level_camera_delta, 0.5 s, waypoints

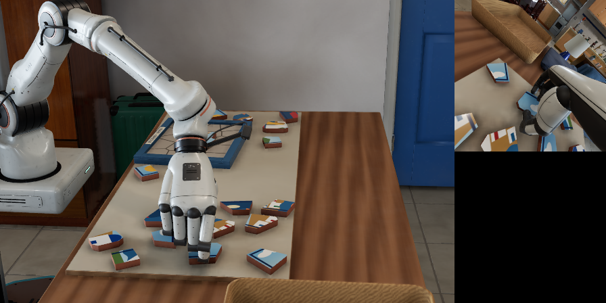R -64 673 1165, 0 100 0, 1 0 -100, 32, tips 23 30 158, 23 103 160, 9 62 106, -14 57 94, -31 55 85. Base. Camera 697, -1 37 93, 100 3 0

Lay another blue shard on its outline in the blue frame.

R499499499500500500482t501506497i501494496m500500500l500500500
